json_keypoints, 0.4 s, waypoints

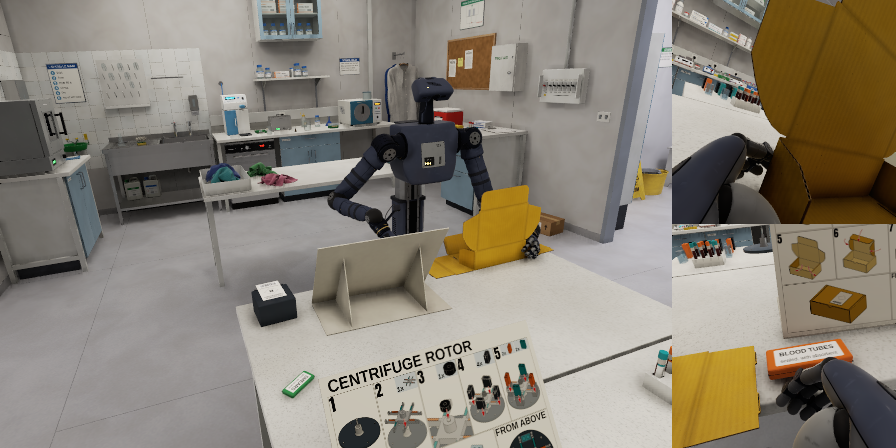R 436 -308 23, 27 58 -77, 89 -45 -3, 41, tips 15 19 124, 21 75 125, 4 75 125, -12 76 122, -27 78 109. L 564 113 24, 12 -92 -36, -93 2 -38, 94, tips 27 8 123, 21 -99 126, 4 -104 126, -12 -105 122, -28 -103 103. Base. Camera 1778 -1068 726, -89 31 -34, 34 94 -5
{"right": {"points": [404.4, -377.8, 114.8, 409.1, -294.0, 23.8, 463.7, -321.3, 21.9], "thumb": [15.2, 19.0, 124.2], "index": [21.0, 75.0, 125.4], "middle": [4.0, 75.2, 125.0], "ring": [-12.1, 75.7, 121.7], "little": [-27.2, 77.9, 109.0]}, "left": {"points": [548.9, 223.3, 67.8, 511.0, 113.8, 2.7, 616.7, 111.2, 45.7], "thumb": [26.5, 7.8, 123.4], "index": [20.8, -98.7, 126.2], "middle": [3.9, -103.9, 125.5], "ring": [-12.4, -104.8, 121.6], "little": [-27.7, -102.8, 103.1]}, "base": [0.0, 0.0, 0.000]}

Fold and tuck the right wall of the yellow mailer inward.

{"right": {"points": [405.4, -376.5, 101.2, 410.2, -292.0, 10.9, 464.7, -319.2, 8.8], "thumb": [15.3, 18.6, 124.3], "index": [20.9, 74.6, 125.4], "middle": [4.0, 74.6, 125.0], "ring": [-12.1, 75.5, 121.7], "little": [-27.2, 77.2, 109.0]}, "left": {"points": [547.4, 219.6, 60.3, 518.3, 110.8, -4.3, 609.2, 108.2, 35.3], "thumb": [2.5, 3.8, 122.4], "index": [21.8, -94.8, 127.2], "middle": [4.0, -103.8, 125.4], "ring": [-12.4, -105.0, 121.5], "little": [-27.8, -102.9, 103.1]}}
